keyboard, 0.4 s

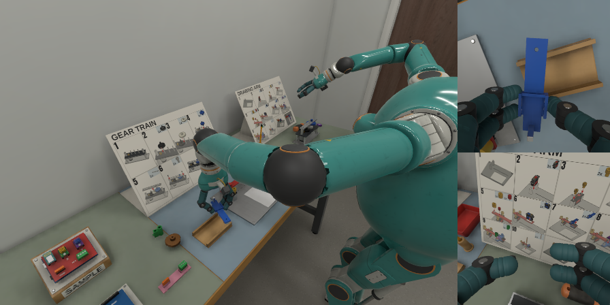R 341 352 1148, -73 63 27, 33 -1 94, 30, tips 0 -24 129, 12 23 131, -12 23 131. L -44 518 544, 7 100 3, -87 8 -48, 24, tips 0 20 145, 12 -21 147, -12 -21 146. Base. Camera 589, -1 51 86, 100 2 0

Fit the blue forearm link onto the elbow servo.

L> d25 r24 w25 e30 x15
